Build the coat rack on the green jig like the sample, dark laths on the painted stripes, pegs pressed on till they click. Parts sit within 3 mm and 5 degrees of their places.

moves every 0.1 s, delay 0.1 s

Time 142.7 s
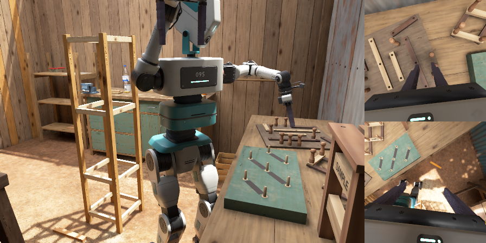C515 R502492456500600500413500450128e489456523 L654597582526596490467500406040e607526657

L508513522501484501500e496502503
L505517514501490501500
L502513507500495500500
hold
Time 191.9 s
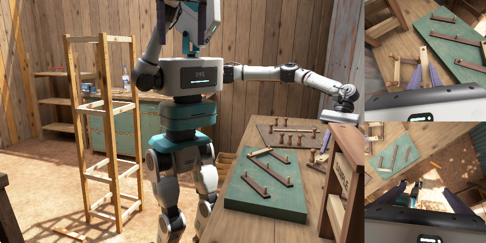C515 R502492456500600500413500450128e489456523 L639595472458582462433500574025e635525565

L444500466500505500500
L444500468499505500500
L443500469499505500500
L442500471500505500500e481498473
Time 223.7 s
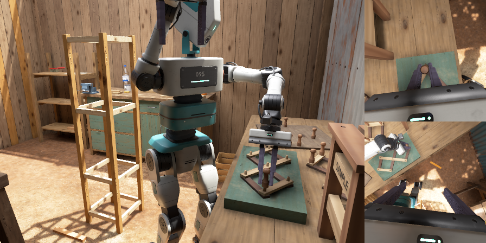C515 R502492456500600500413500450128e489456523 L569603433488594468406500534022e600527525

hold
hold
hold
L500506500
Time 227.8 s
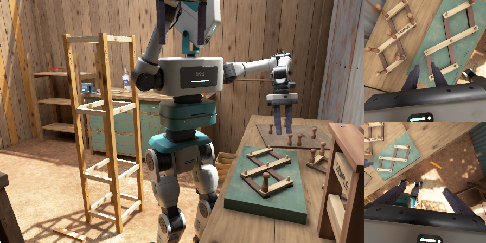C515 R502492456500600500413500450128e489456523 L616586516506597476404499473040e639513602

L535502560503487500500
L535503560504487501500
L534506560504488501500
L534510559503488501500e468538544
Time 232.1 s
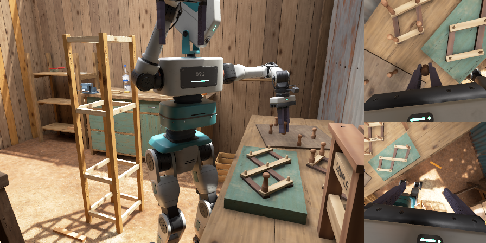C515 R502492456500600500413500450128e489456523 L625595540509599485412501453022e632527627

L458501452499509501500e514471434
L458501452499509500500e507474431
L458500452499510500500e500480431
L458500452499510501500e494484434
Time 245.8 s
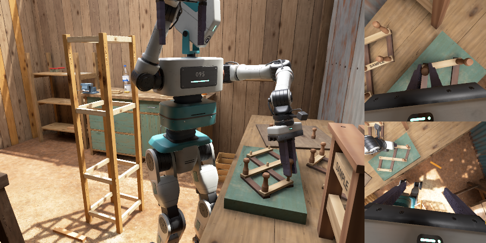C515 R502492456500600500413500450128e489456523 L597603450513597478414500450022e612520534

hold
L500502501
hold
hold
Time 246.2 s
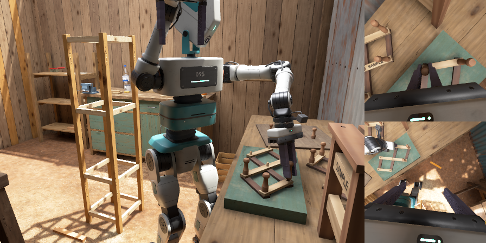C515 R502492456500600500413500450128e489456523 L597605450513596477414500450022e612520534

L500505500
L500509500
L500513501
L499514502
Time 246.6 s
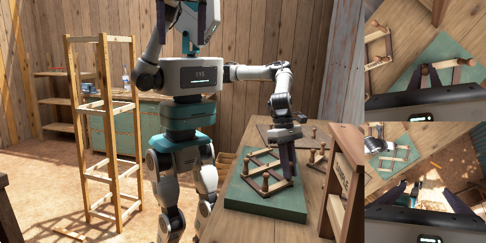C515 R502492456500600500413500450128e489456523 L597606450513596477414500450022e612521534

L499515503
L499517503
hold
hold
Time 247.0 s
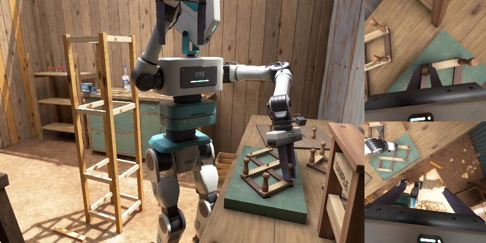C515 R502492457500600500413500450128e489456523 L597607450514596476414500450022e612522534

hold
L500507503
L500502503502500501518
L500500502
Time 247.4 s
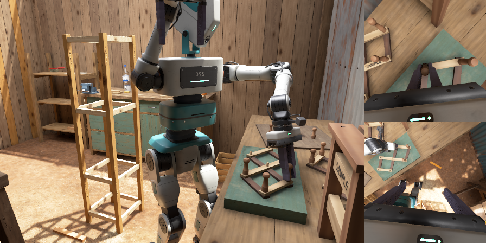C515 R502492456500600500413500450128e489456523 L597607450513596477413500450022e612522534

hold
hold
hold
hold
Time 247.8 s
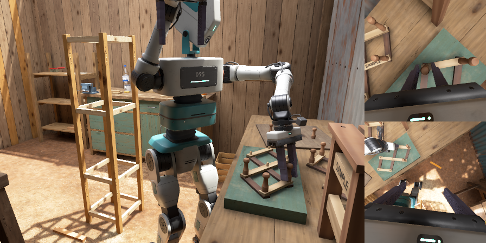C515 R502492456500600500413500450128e489456523 L597607451513597478414500450040e612522534

L500498500
L500486500
L500471500
L501459503500501500500
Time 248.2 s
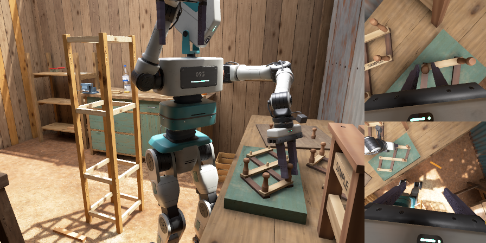C515 R502492456500600500413500450128e489456523 L597603450513597478414500450040e613521534

L503455510500503500500
L508466529500507500500e523475529
L514483550500511500500
L517495561499514500500
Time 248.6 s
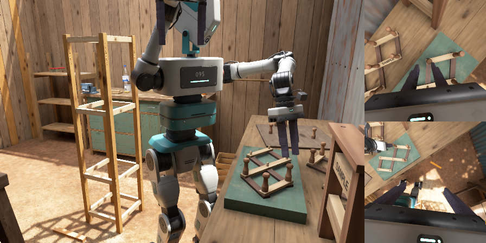C515 R502492456500600500413500450128e489456523 L599587459512596476410500456040e618511541

L518500563500515500500
L517501562500515500500
L517501562500514500500
L517502563500514500500
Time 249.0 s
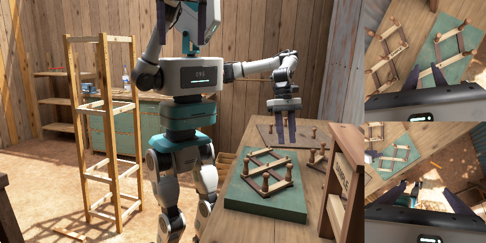C515 R502492456500600500413500450128e489456523 L606586486506596472403500477040e634509568

L517502563501515500500
L517502563501515500500
L517501563500515500500
L517501563500514500500
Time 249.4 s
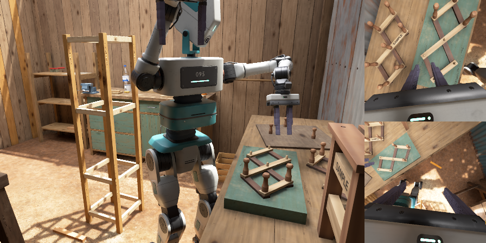C515 R502492456500600500413500450128e489456523 L614586513500595470400500499040e639516600

L517501563500514500500
L518501563500515500500
L518501563501515500500e463535562
L517502563501515500500e459536551
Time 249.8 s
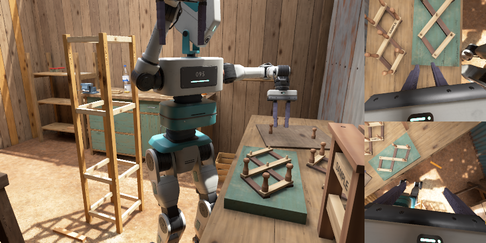C515 R502492456500600500413500450128e489456523 L621586540494595469402500520040e630529632

L517502563501515501500e457534543
L518501564500514501500
L518501564500514500500
L517502564501515500500e464504525
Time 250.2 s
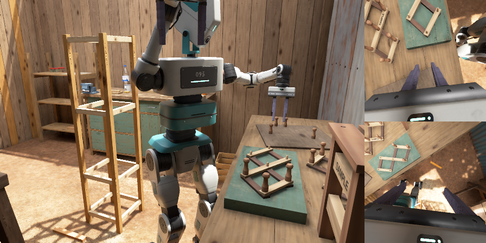C515 R502492456500600500413500450128e489456523 L628586567487594470409500541040e610544652

L517502564501515501500e470487522
L518503564501515501500e474476520
L518505564501514500500e475471518
L518510564500514500500e482472512
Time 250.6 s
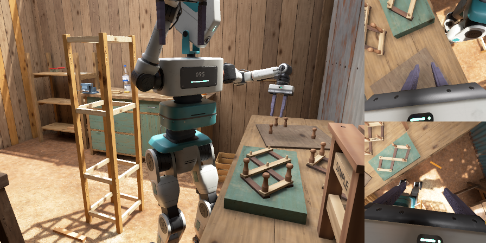C515 R502492456500600500413500450128e489456523 L635587595480594473420500560040e596541662

L518514561500514500500e489479507
L515521553501512500500e495489503
L512526542501509500500
L507528526501506500500
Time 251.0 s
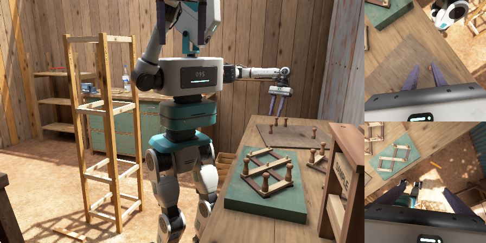C515 R502492456500600500413500450128e489456523 L641593617475594476432500573040e590532666

L504526513
L502516505
L501505502501500499500
L500500500
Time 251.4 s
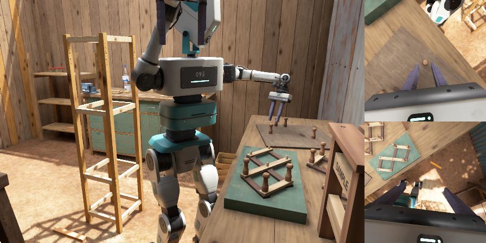C515 R502492456500600500413500450128e489456523 L643603624473594478436500577040e591533665

hold
L499502499
L496514497
L493526495e498508500
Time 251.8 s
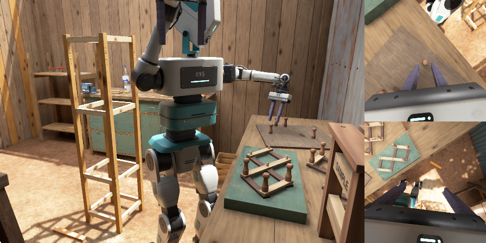C515 R502492456500600500413500450128e489456523 L642604624474594478436500577040e590533665

L491531493e497511500
L492529493e497509500
L494523494e500507499
L496516496
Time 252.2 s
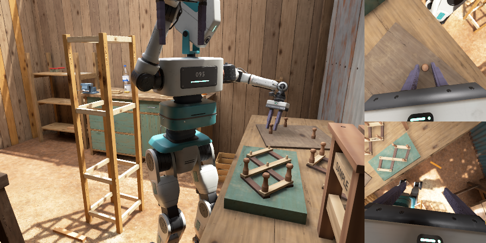C515 R502492456500600500413500450128e489456523 L639617621474594478436500577040e589537665

L497508498
hold
hold
L501499501500500500460
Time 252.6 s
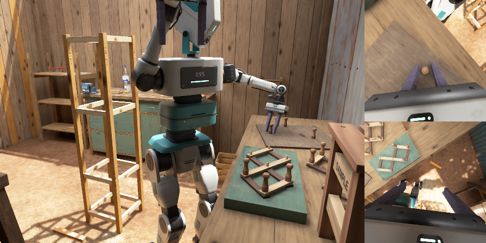C515 R502492456500600500413500450128e489456523 L638620620474594478436500577040e589538665

hold
L500500500
hold
hold
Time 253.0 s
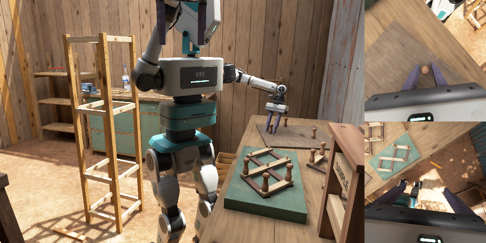C515 R502492456500600500413500450128e489456523 L638620620474594478436500577040e589538665

hold
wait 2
L500486499
L499472496
L497465486500498500500e497493502
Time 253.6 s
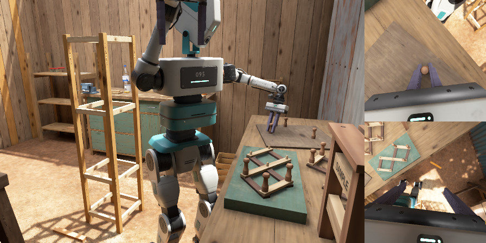C515 R502492456500600500413500450128e489456523 L638617620474594478436500577022e589537665

L495463473500496501500e502495500
L492467458500494501500e509496497
L490474447500493501500e514499495
L488481441499492500500
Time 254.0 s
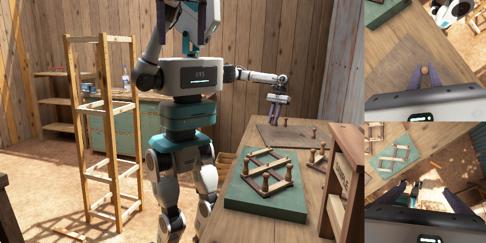C515 R502492456500600500413500450128e489456523 L637604612475594478433500574022e590534665

L486486440499491500500
L484490439499491500500
L483493439499491501500e532499481
L482496439499491501500e534500478
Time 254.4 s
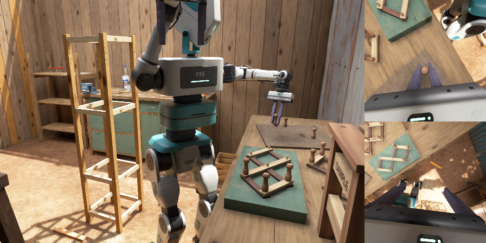C515 R502492456500600500413500450128e489456523 L630596583479594475423500564022e600533661

L482497440499491500500e536495474
L480498440499490500500e538493467
L479500440499490500500e539494460
L478500440499491500500
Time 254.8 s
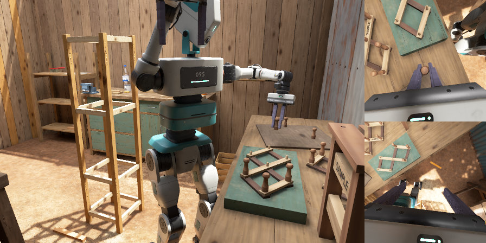C515 R502492456500600500413500450128e489456523 L622594557482594472415499553022e617531649

L477500441499491500500
L476500442499491500500
L474500442499491500500
L473500443499490500500
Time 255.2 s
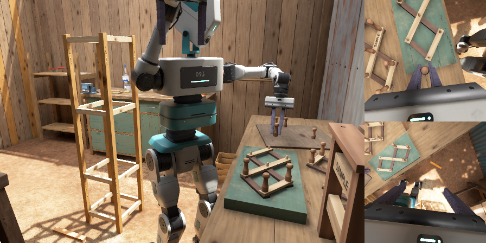C515 R502492456500600500413500450128e489456523 L613594534485594470409499543022e633527626

L473500443499490500500
L472500444499491500500e507492428
L471501446499491500500e500491430
L473501451499492499500e494493436
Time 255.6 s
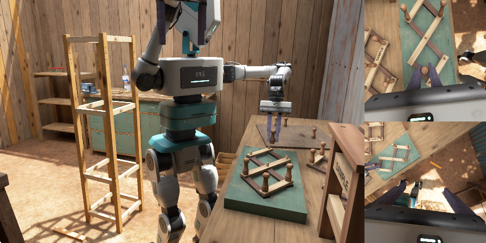C515 R502492456500600500413500450128e489456523 L600594507490594468404499528022e640524595

L477503458499493499500
L484509471499495500500
L492515484
L498511493499499500500
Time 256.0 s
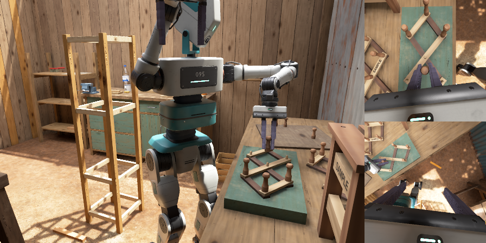C515 R502492456500600500413500450128e489456523 L589596489494594467402500518022e637522572

L500504498
hold
hold
L499500493
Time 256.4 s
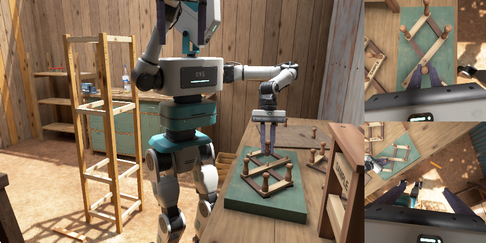C515 R502492456500600500413500450128e489456523 L588599488494594466402500518022e637524570

L498501486
L497503482
L497504483
L498505488
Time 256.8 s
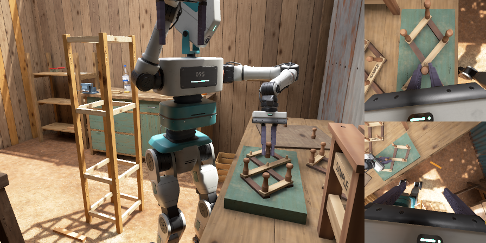C515 R502492456500600500413500450128e489456523 L588600483494594467402500518022e635524565

L500506494
L500507498
L500507500
L500507500
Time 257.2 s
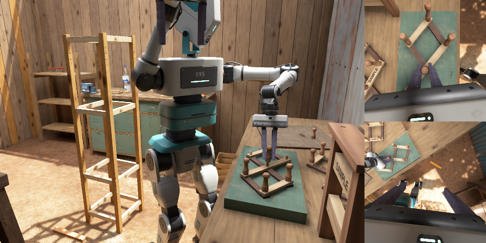C515 R502492456500600500413500450128e489456523 L587602479494594466402500518022e634526562

L500507500
L500505500
hold
hold
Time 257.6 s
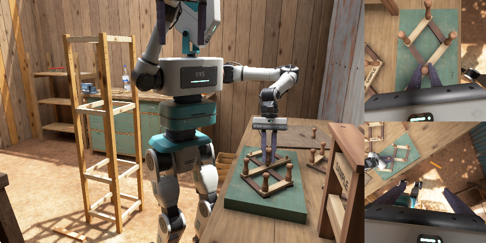C515 R502492456500600500413500450128e489456523 L587605479494594466402500518022e634527562

L500505501
L500509501
L500513501
L500515502
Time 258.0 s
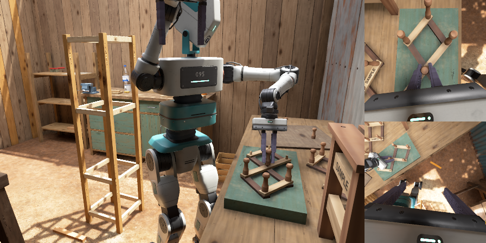C515 R502492456500600500413500450128e489456523 L587606479494594466402500518022e634528562

L501516503e499503498
L501515503
L501515504
hold
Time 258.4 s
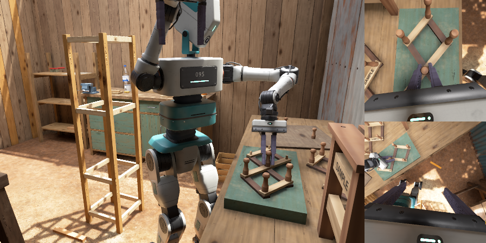C515 R502492457500600500413500450128e489457523 L587607479494593464402500518022e634528562

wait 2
L501508504
L501502504503500500518
L501501503
hold
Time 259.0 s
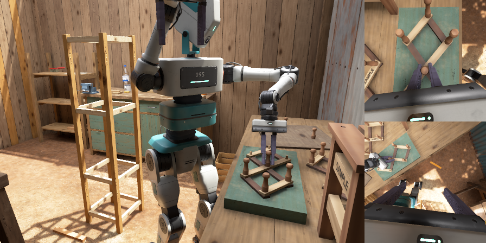C515 R502492456500600500413500450128e489457523 L587607480494594466402500518022e634528562

hold
hold
L500499500
L500497500
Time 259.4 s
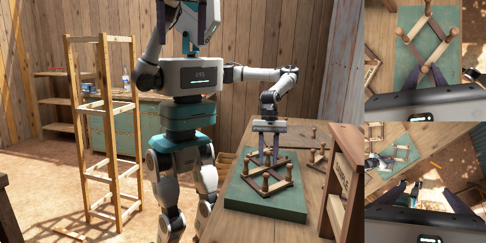C515 R502492456500600500413500450128e489457523 L587607480494594467402500518040e634528562

L500485500
L501471500
L503458503500499500500
L508454509500497500500
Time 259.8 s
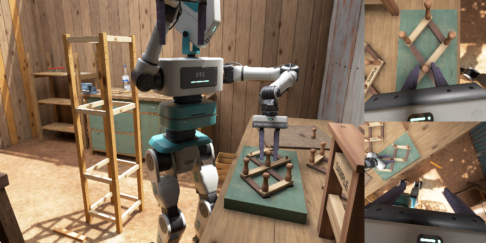C515 R502492456500600500413500450128e489457523 L588601480494594466402500518040e634525563

L523467525501493500500
L538485541502490500500e513492548
L545496549503488500500
L546500550503487500500
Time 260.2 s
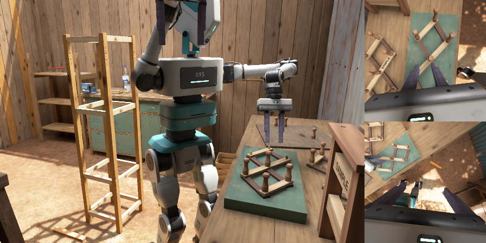C515 R502492456500600500413500450128e489456523 L597587490497594467400500508040e638519577

L545501550503487500500
L545501550503487500500
L546501550503487500500
L546501550503488500500
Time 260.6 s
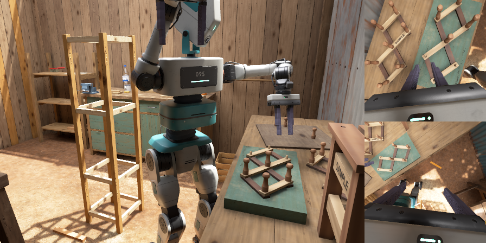C515 R502492456500600500413500450128e489456523 L616586512503595470401500489040e640522603

L546501551503488500500
L546501550503487500500
L545501550503487500500
L545501550503487500500e479510536
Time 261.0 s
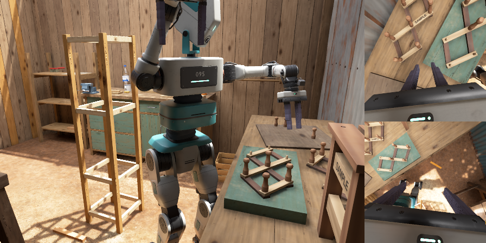C515 R502492456500600500413500450128e489456523 L636587534508596474404500470040e633526627

L545501550503487501500e480511531
L545500550502487501500e482510524
L546500549502487500500e484507520
L545502550503487500500e487506515
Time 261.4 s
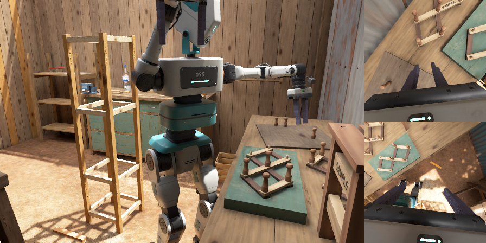C515 R502492456500600500413500450128e489456523 L656587556510597479412499452040e624531641

L545503550503487501500
L545505549502487501500
L544509549502488500500
L543514548502488500500e499501501
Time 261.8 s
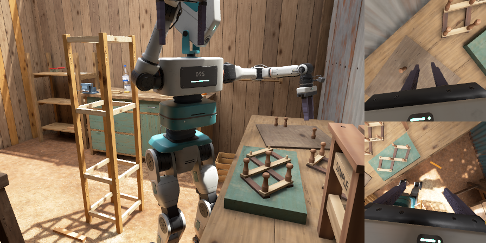C515 R502492456500600500413500450128e489456523 L675588578512598484423499436040e619532646

L538520541502489500500e502501498
L530526531502491500500e505500495
L518528519501495500500
L509526509501498499500
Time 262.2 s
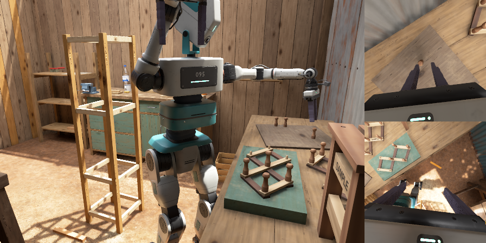C515 R502492456500600500413500450128e489456523 L690595595513598488433499426040e620532646

L504516503501499499500
hold
hold
hold
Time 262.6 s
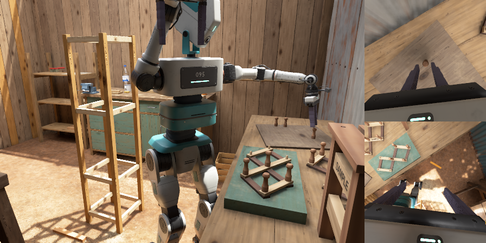C515 R502492456500600500413500450128e489457523 L693604599513599489436500423040e620532645

L501513498
L503527496
L504532496
L503530497
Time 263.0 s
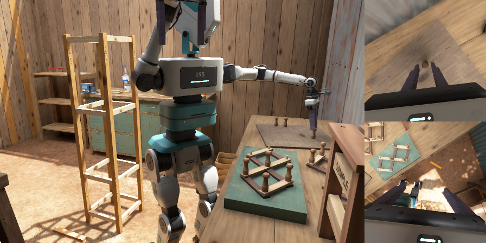C515 R502492456500600500413500450128e489457523 L694609598513599489436500423040e621532644

L502523497
L502515498
L502507499
hold
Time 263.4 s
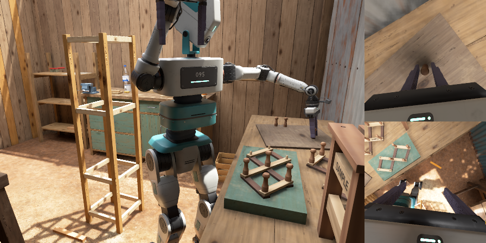C515 R502492456500600500413500450128e489457523 L695619597513599489436500423040e624531640

L500500500
L500500500500500500460
hold
hold
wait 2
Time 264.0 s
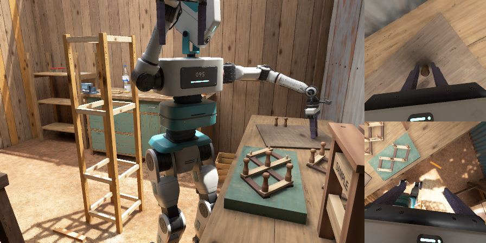C515 R502492456500600500413500450128e489457523 L695620597513599489436500423040e624531640

hold
hold
hold
L499486499
L497472497e493504508
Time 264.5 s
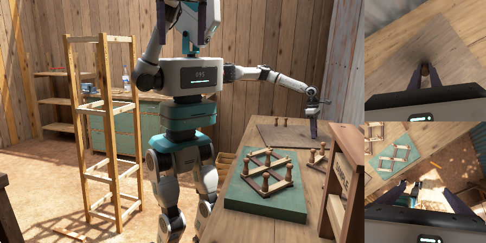C515 R502492456500600500413500450128e489457523 L695620597513599489436500423022e624531640

L490464488500502500500
L482463477500504500500
L472468467500506500500
L465474459500508501500
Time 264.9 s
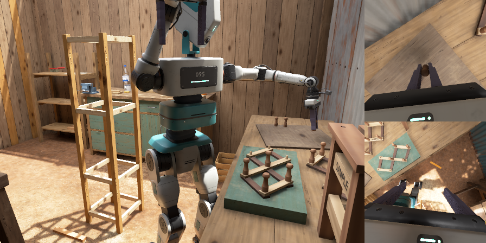C515 R502492456500600500413500450128e489456523 L690604590514598488433501426022e622532644

L460481456500508501500e503500496
L457487455500508501500e505501494
L455491456500509501500
L453493457500510501500
